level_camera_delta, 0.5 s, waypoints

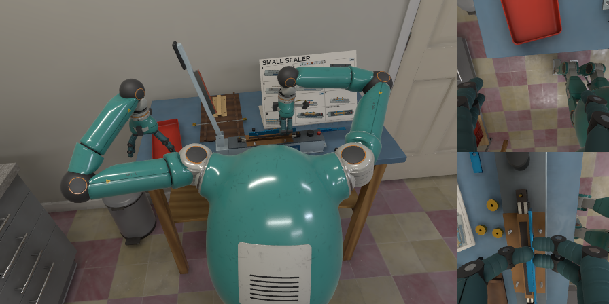R 158 716 921, -2 100 6, 5 6 -100, 0, tips 0 -8 128, 12 7 130, -12 7 130. L -312 653 767, 0 100 0, 100 0 -8, 126, tips 0 75 145, 12 -74 147, -12 -74 147. Base. Camera 826, -5 66 75, 100 8 0

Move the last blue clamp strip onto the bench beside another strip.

R700493542509500502500t500506497i500495497m500494496 L500500500 B500500500
